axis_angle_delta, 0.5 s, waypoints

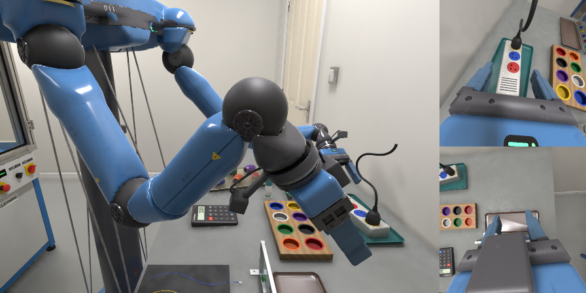R 663 -204 234, 51 29 -81, 55 -84 5, 54. L 674 307 100, 51 -68 -52, -80 -60 1, 82. Base. Camera 641 -532 461, -44 84 -31, 89 46 -1

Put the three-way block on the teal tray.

right position: 0.0 0.0 0.0
left position: -2.0 2.8 4.2; rotation: 0.79 0.61 -0.01 11.9
base: 0.0 0.0 0.0
